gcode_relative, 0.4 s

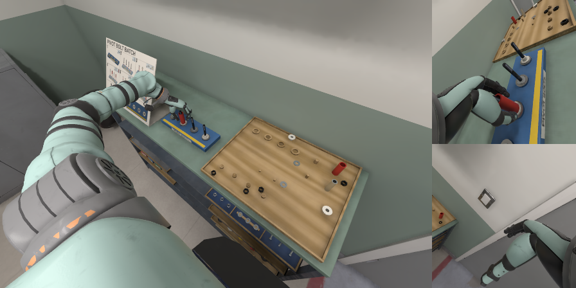R 405 -350 507, 0 0 -100, 100 0 0, 81, tips 13 -10 103, 18 89 104, 3 90 105. L 428 566 58, 1 -3 -100, -74 67 -3, 31, tips 12 -18 104, 20 -61 106, 6 -61 105. Base. Head 40 47. Camera 98 52 583, 45 44 -77, 64 -76 -6

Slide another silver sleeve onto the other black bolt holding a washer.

T2 G91 G1 X1.1 Y-10.4 Z46.7 A0.0 B0.0 C-0.2 S31.0
T2 M100 (index) 0.0 1.1 -1.0
